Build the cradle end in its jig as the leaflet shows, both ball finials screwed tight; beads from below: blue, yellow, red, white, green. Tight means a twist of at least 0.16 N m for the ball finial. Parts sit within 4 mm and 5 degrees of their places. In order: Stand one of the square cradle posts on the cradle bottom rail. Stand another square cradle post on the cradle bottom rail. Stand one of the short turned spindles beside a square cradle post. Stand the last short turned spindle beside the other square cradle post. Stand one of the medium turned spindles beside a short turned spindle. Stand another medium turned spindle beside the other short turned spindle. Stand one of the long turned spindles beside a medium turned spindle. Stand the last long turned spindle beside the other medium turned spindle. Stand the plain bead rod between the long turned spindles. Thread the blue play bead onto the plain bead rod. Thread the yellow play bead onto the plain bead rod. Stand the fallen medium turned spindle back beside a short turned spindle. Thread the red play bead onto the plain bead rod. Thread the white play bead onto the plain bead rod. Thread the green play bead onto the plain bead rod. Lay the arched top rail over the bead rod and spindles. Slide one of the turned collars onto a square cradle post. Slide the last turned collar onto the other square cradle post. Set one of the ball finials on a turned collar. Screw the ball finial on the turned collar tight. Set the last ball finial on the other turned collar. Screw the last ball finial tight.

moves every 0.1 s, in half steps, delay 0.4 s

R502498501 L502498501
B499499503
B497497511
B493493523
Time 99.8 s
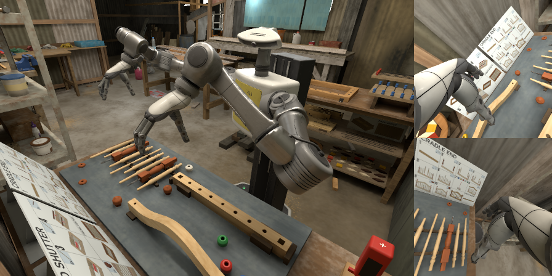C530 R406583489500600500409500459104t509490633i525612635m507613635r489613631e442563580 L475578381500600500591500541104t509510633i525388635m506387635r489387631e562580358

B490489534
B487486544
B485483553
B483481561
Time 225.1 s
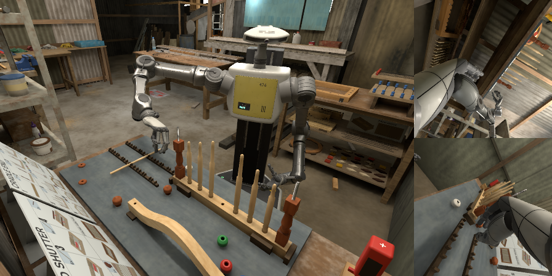C530 R447633455502590457578472445019t516533634i526568636m507568635r489544572e419569570 L586691488437423490550450571104t509510633i525388635m506387635r489387631e657662573

R441514515520500487500
R467508508511502493500
R488502504
R499498502502500501500
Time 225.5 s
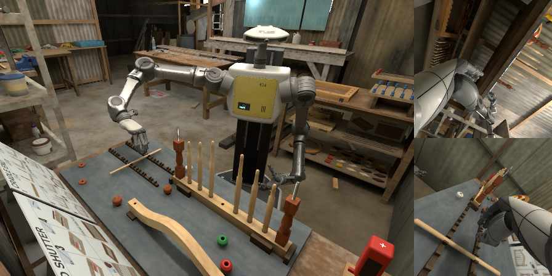C530 R427637462519595475573470439019t516533634i526568636m507568635r489544572e418572565 L586691488437423490550450571104t509510633i525388635m506387635r489387631e657662573

hold
hold
hold
hold
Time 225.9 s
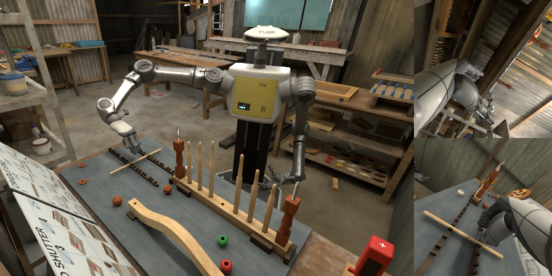C530 R422639463522596480571470437019t516533634i526568636m507568635r489544572e418574563 L586691488437423490550450571104t509510633i525388635m506387635r489387631e657662573

R502508501
R502518501
R503530499
R504538500500498500500
R504540500
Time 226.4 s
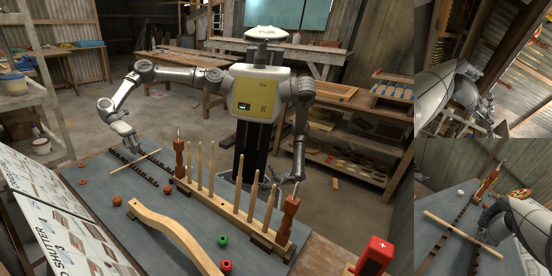C530 R422639463522596480572471437019t516533634i526568636m507568635r489544572e418574563 L586691488437423490550450571104t509510633i525388635m506387635r489387631e657662573

R503532499
R502524501
R503516502
hold
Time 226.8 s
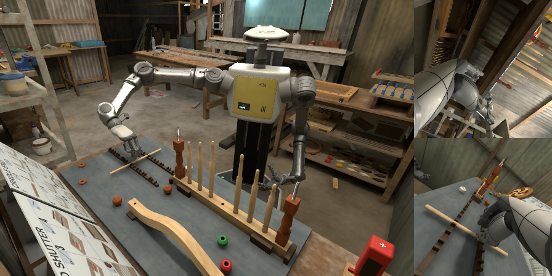C530 R422647463522596481572471437019t516533634i526568636m507568635r489544572e418578561 L586691488437423490550450571104t509510633i525388635m506387635r489387631e657662573

hold
R502498501t500501500i500498500m500499500
Rt501504500i500495500m500495500
Ri500495500
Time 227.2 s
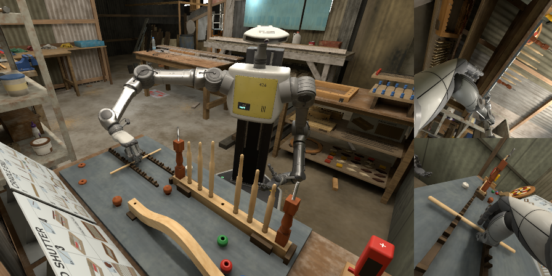C530 R422652463522596481572471437019t516533634i526568636m507568635r489544572e418580560 L586691488437423490550450571104t509510633i525388635m506387635r489387631e657662573

Rt501504500i500494500m500495500
Rt501503500i500494500m500495500
Rt500503500i500498499m500495500
Rt500499500i499497499m500499500
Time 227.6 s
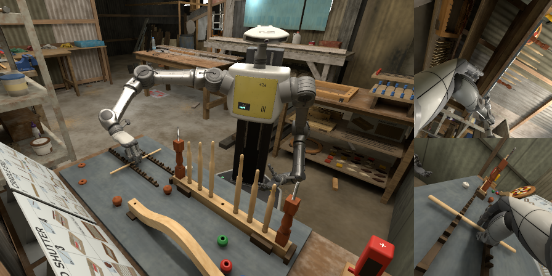C530 R422652463522596481572471437012t516536634i526564636m507565635r489544572e418580560 L586691488437423490550450571104t509510633i525388635m506387635r489387631e657662573

Rt500505498i499496498m499498498r500500499
Rt501510497i499493498m499496498r500500497
Rt501513496i498492497m499495497
R502496501t501512496r500500497
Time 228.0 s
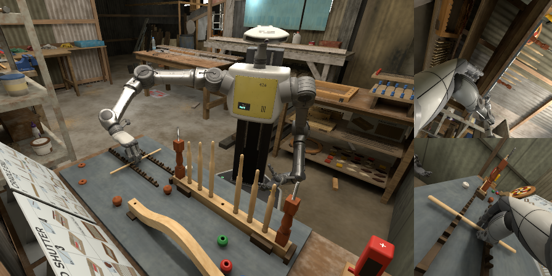C530 R422652462522596481572471437008t516538634i526561636m507561636r489544572e418580560 L586691488437423490550450571104t509510633i525388635m506387635r489387631e657662573

R502490501t501511496m500495497r500500497
R502480501t501511497r500500497
R503466499t500511497r500500497
R507452497499500502500t500511497r500501497
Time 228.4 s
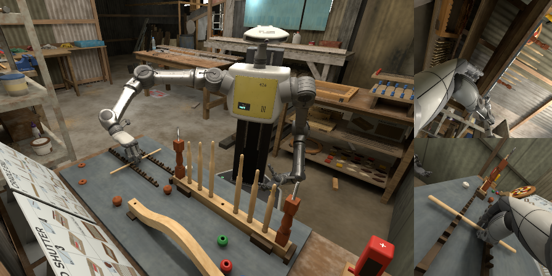C530 R422652462522596481572471437006t517539634i525561636m506561635r489544568e418580560 L586691488437423490550450571104t509510633i525388635m506387635r489387631e657662573

R516440489491500506500t500511496m500495498r500501497
R527432479483498513500t500511496r500501497
R540424471476496516500t500511496
R546422468472496518500t500511496i499493498r500501498
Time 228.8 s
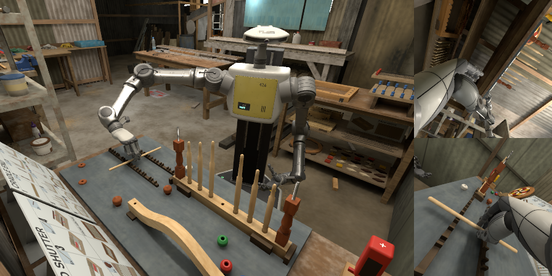C530 R423645462521596480572471437006t517539634i525561635m507561634r489544564e418577561 L586691488437423490550450571104t509510633i525388635m506387635r489387631e657662573

R552420466470496521500t500511496
R553420467469496523500t500511497r500502499
R555424473468496520500t500511496
R556426474468496520500t500512496
